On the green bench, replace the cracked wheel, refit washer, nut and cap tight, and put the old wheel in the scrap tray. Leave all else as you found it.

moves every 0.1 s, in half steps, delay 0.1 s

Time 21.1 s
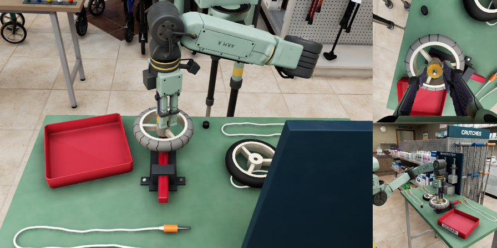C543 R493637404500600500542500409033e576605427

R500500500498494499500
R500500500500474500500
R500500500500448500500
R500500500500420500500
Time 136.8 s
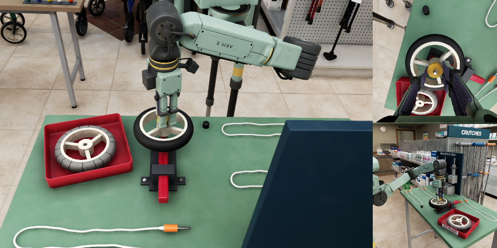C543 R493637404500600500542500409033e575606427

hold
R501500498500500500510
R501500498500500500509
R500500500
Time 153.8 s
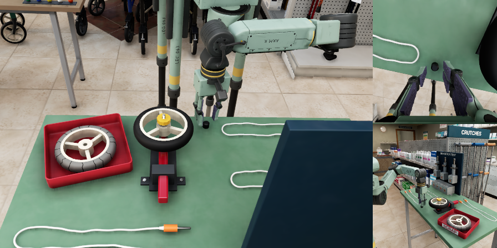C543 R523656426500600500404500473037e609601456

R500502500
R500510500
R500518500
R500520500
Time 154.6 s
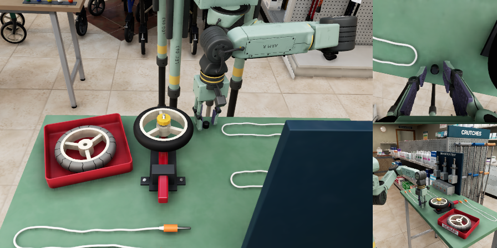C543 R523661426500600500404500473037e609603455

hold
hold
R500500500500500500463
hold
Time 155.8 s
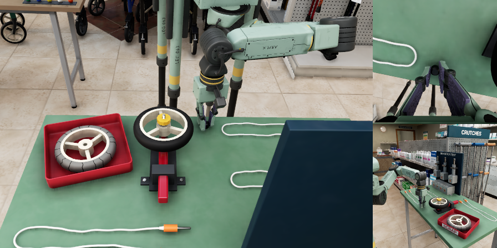C543 R523662426500600500404500473017e609603455

R500484500
R500468500
R500448500
R498430499
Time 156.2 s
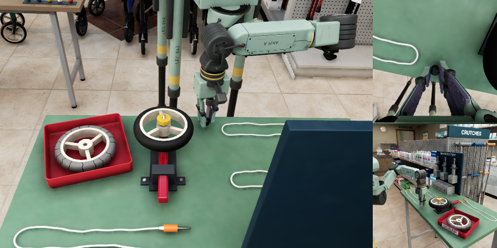C543 R523655426500600500404500473017e609600456

R495412496
R489402492
R474406481e463462482
R459414469e449478454
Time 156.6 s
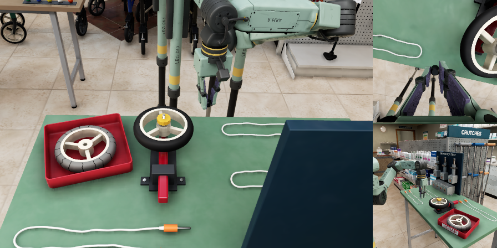C543 R521635424500600500404500473017e604592456

R441436455e434492435
R427456445e423488437
R420478440500500500500
R421494443
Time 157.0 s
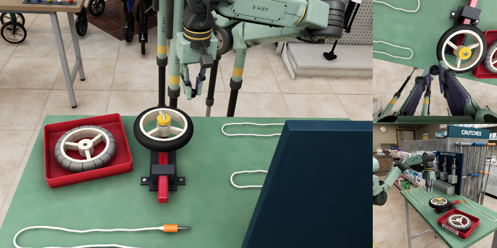C543 R506624414500600501404501473017e588589443

R431506448
R446514459
R463520472
R479524484
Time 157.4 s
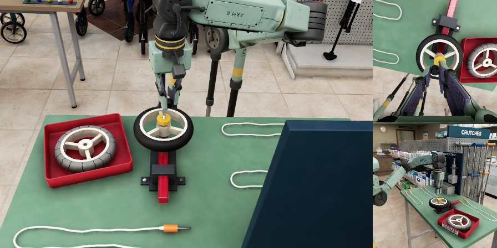C543 R495627405500600501404501473017e576588436

R489522492
R497516498
R500508500
hold
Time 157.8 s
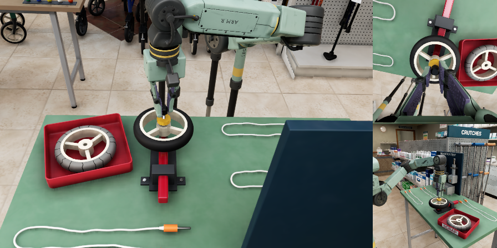C543 R493630404500600500404500473017e576589435

hold
R500506500
R500512500
R500514500
R500514500
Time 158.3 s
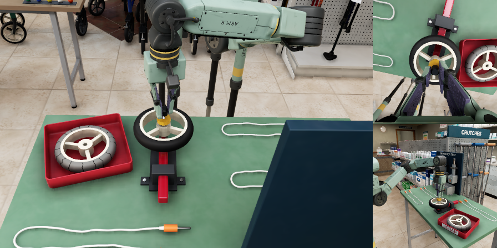C543 R493632404500600500404500473017e576590435

R500514500
R500514500
R500516500
R501522498
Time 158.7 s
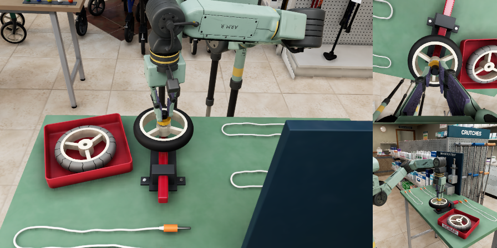C543 R493633404500600500404500472017e576591435

R501526498
R501528498
hold
R501526498
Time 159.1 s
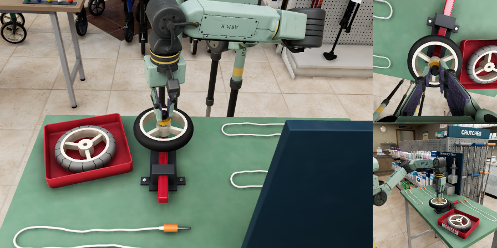C543 R493634404500600499404499472017e577591435

hold
hold
R500516500
R500506500
R500500500
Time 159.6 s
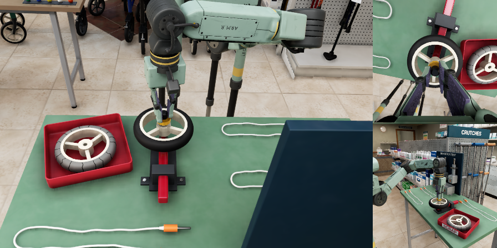C543 R493634404500600500404500472017e576591435

R500496500
hold
hold
R500500500
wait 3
R500500500500500500515
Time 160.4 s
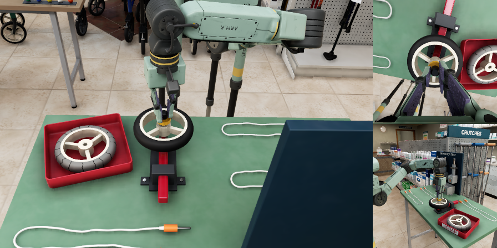C543 R493634404500600500404500473017e576591435

hold
hold
hold
hold
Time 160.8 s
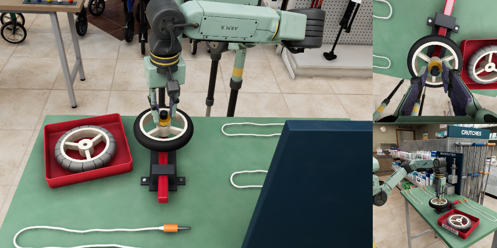C543 R493634404500600500404500473032e576591435

hold
R500494500500500500533
R500478500e494512491
R500458500e490514487
R499438502e485494496
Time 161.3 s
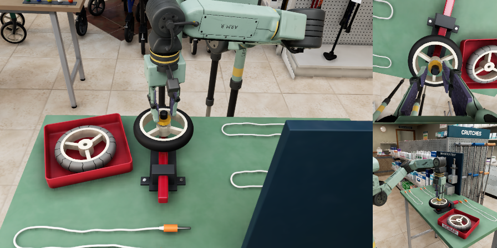C543 R493631404500600500404500473040e575592434

R498428506
R496428515
R495440516
R495452516
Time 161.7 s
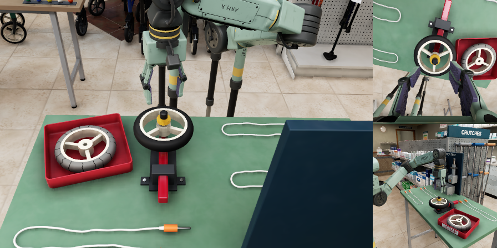C543 R493616406500600500404500473065e572586436

R496468512
R497482510
R498488506
hold
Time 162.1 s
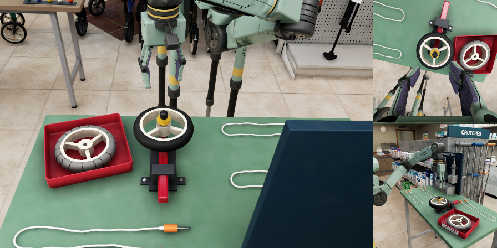C543 R492610408500600500404500473065e570583437

hold
hold
R500500500
hold
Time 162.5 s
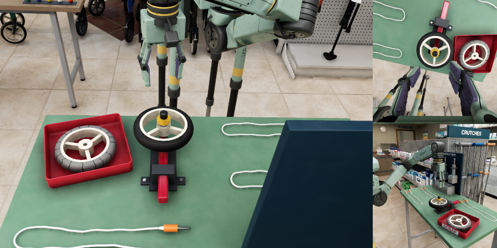C543 R492609409500600500404500473065e570583437

hold
hold
hold
hold
